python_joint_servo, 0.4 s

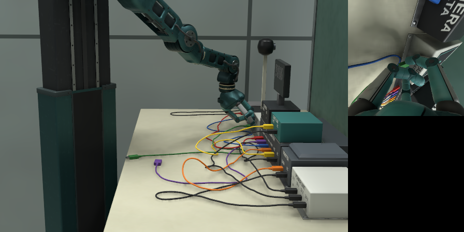R joints -89 45 29 3 -73 61, 162 558 27, 54 32 -78, 71 34 62, 24, tips 0 29 107, 6 3 145, -21 12 153. Torso joints 785. Base. Camera 1223 -898 480, -69 69 -23, 71 71 1
arm.servo_j([-1.552, 0.791, 0.507, 0.045, -1.275, 1.059])
arm.gripper.move(0.024)
arm.move_thumb(0.000, 0.029, 0.107)
arm.move_index(0.006, 0.003, 0.145)
arm.move_middle(-0.021, 0.012, 0.153)
torso.move(0.785)
base.move(0.000, 0.000, 0.000)

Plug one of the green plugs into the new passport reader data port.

arm.servo_j([-1.550, 0.769, 0.555, 0.044, -1.299, 1.060])
arm.gripper.move(0.009)
arm.move_thumb(0.000, 0.029, 0.106)
arm.move_index(-0.004, -0.002, 0.139)
arm.move_middle(-0.004, 0.002, 0.144)
